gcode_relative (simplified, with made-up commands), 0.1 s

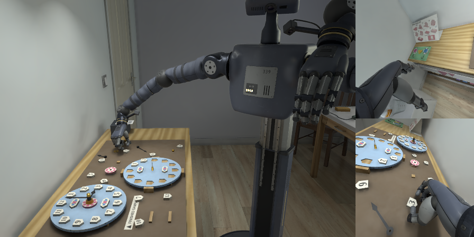R 291 -656 36, -8 28 -96, 95 30 1, 19, tips 17 23 107, 17 70 108, 6 44 74, -10 40 66, -21 39 60. L 475 268 456, 0 0 -100, -100 0 0, 96, tips 15 12 123, 21 -106 124, 4 -106 125, -13 -107 122, -28 -104 102. Base. Camera 1042 403 607, -71 -64 -30, -66 75 -2

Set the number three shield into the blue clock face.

T1 G91 G1 X-0.2 Y-0.5 Z-5.1 A0.0 B0.0 C0.0 S19.3
